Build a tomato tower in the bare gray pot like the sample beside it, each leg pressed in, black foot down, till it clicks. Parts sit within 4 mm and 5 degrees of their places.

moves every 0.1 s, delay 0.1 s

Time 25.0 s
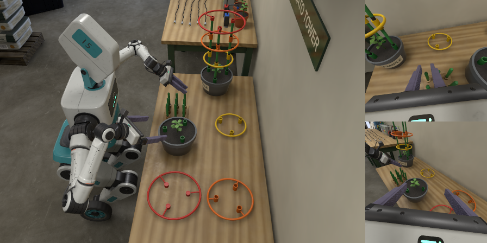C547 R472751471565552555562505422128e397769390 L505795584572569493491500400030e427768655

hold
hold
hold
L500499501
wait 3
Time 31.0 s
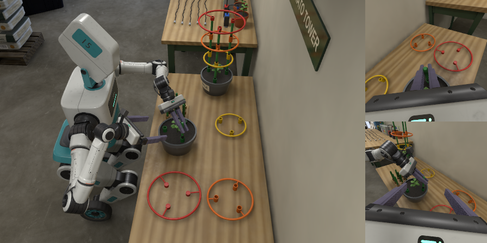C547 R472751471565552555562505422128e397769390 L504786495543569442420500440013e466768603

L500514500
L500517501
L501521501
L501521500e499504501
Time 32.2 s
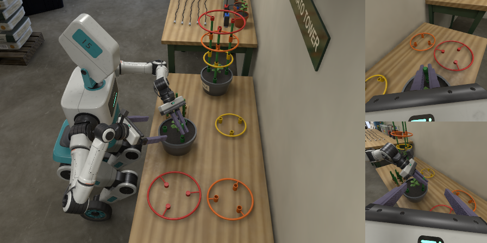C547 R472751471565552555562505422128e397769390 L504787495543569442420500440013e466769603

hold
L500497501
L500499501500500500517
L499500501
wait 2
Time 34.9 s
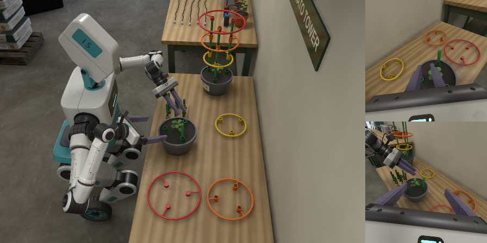C547 R472751471565552555563505422128e397769390 L500777524555569453435500424030e459764623

L507518557501481500500
L506520555501481500500
L506522554500481500500
L505524553500482500500
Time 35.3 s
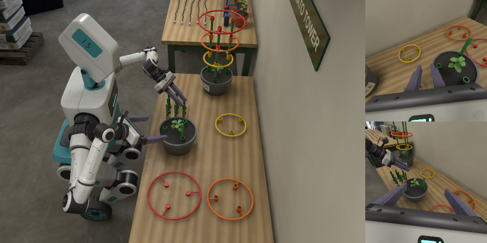C547 R472751471565552555563505422128e397769390 L503785548567568470459500409030e449768637

L505524550501483501500e474505524
L504521541501486501500e480501516
L503516529500489500500
L501508515500494500500
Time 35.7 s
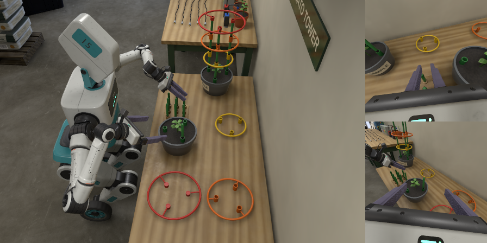C547 R472751471565552555563505422128e397769390 L504795569571569488483500401030e437770647

hold
L500500500
hold
L501502500
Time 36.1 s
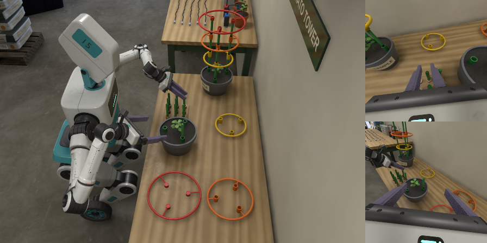C547 R472751471565552555562505422128e397769390 L505797573572569491488500401030e435771649

L503513499
L505526499
L507531499
L506530499
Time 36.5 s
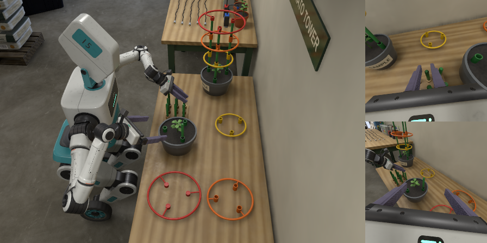C547 R472751471565552555562505422128e397769390 L506805573572569491488500401030e435773649

L505524499
L503516499
L501508500
L501502500
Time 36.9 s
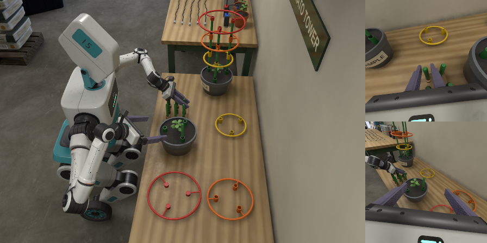C547 R472751471565552555562505422128e397769390 L508814573572569491488500401030e433778648

hold
L500500500500500500470
hold
hold
hold
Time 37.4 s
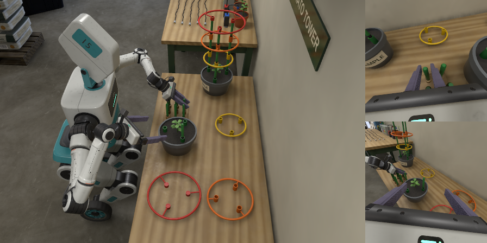C547 R472751471565552555562505422128e397769390 L508814573572569491488500401029e433778648

hold
hold
hold
hold
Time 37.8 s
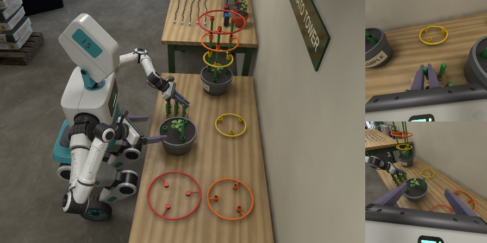C547 R472751471565552555562505422128e397769390 L508814573572569491488500401013e433778648

L500484500
L500467499
L499455496500502500500e512480497
L497451493500504500500e512477498
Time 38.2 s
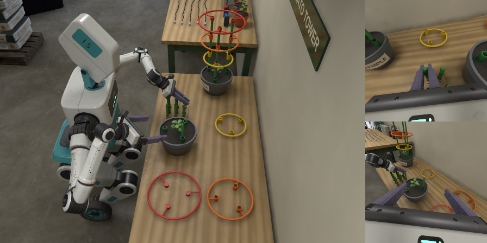C547 R472751471565552555562505422128e397769390 L508807573572569491488500401013e435776648

L493449487500507500500e513476496
L490451479500510500500e515479493
L486456470500513500500
L482463462500514500500
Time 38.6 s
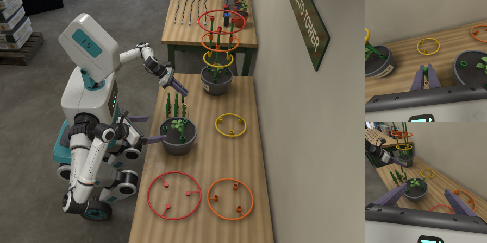C547 R472751471565552555562505422128e397769390 L506785567571569484478500402013e441766646

L478475455500515500500
L475486450500515500500
L474496449500514500500
L475504450500513500500
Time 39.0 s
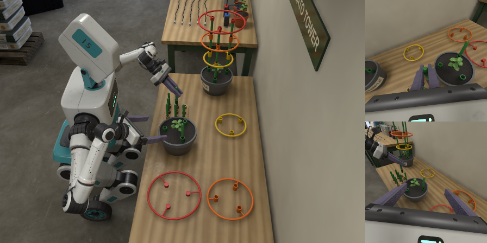C547 R472751471565552555562505422128e397769390 L496774548566569469457500410013e451761636

L479507458499510500500
L484507469499508500500
L491505484
hold
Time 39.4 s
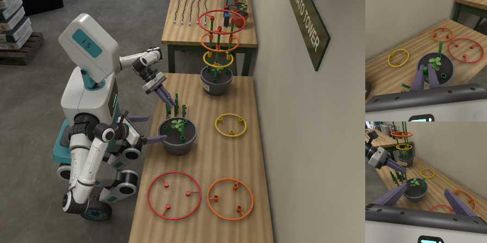C547 R472751471565552555562505422128e397769390 L487776530560569459444500417013e459761624

L500500500
hold
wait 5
L496501487
L492503474
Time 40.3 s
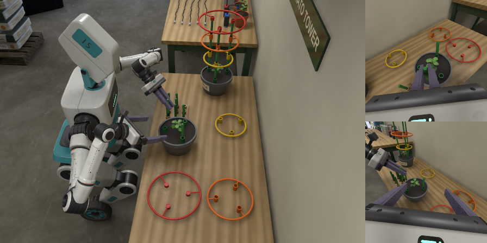C547 R472751471565552555562505422128e397769390 L486776529560569458443500418013e459761624

L489506467
L489509468
L493511479
L497513492
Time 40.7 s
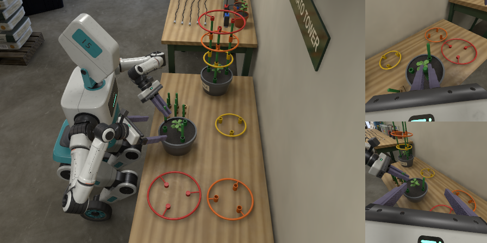C547 R472751471565552555562505422128e397769390 L482779516560569459443500418013e465760610

L499512499
L500510500
L500511500
L500513500
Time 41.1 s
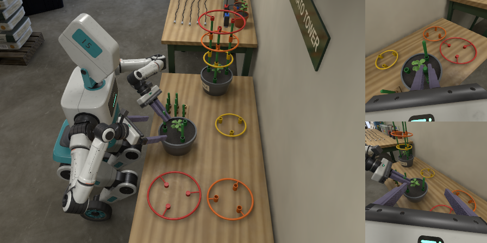C547 R472751471565552555562505422128e397769390 L482784514560569458443500418013e465763608

L500514501
L500514501
L500517501
L500521501
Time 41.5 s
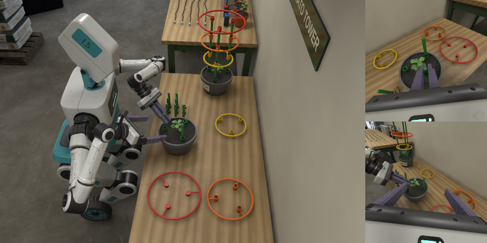C547 R471750471565552555562504422128e397769390 L482787514560567458443500418013e464766609

L500521501
L500520501
L500515501
L500508502
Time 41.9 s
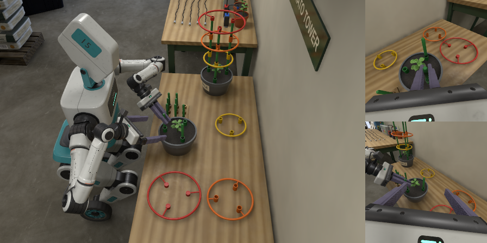C547 R471751471565552555562504422128e397769390 L482787513561566457443500418013e464767610

L500501502e501493499
L500495502
L500494502
L500493501
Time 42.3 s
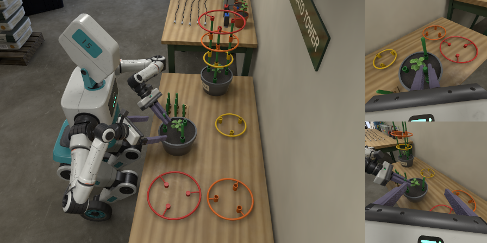C547 R472751471565552555562505422128e397769390 L482788513560568458443500418013e465765609

hold
hold
hold
L499497500
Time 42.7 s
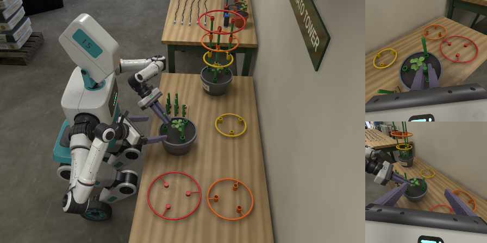C547 R472751471565552555562505422128e397769390 L482787514559569459443500418013e465765609

L499500500500500500517
L499500501
hold
hold
hold
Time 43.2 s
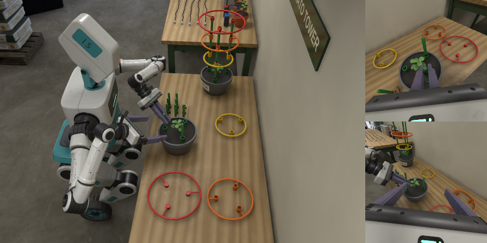C547 R472751471565552555562505422128e397769390 L482788514560569458443500418013e465765609

L499503501
hold
hold
hold
